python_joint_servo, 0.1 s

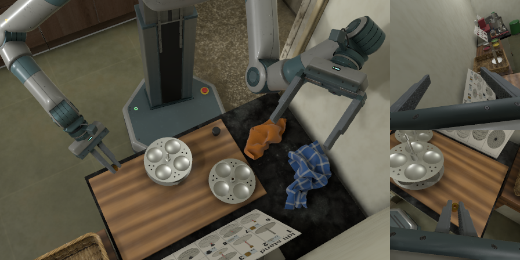R joints -19 52 -8 116 -127 43 -14, 462 -359 73, 54 38 -76, 57 -82 0, 16. L joints 56 -13 19 111 42 -113 127, 706 77 600, 56 -77 -29, -81 -44 -40, 128. Torso joints 884. Camera 973 -291 1355, -40 17 -90, 31 95 4
right.servo_j([-0.340, 0.907, -0.134, 2.031, -2.209, 0.742, -0.251])
right.gripper.move(0.016)
left.servo_j([0.971, -0.220, 0.333, 1.929, 0.726, -1.977, 2.212])
left.gripper.move(0.128)
torso.move(0.884)

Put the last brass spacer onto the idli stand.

right.servo_j([-0.223, 0.882, -0.191, 2.157, -2.256, 0.907, -0.176])
right.gripper.move(0.000)
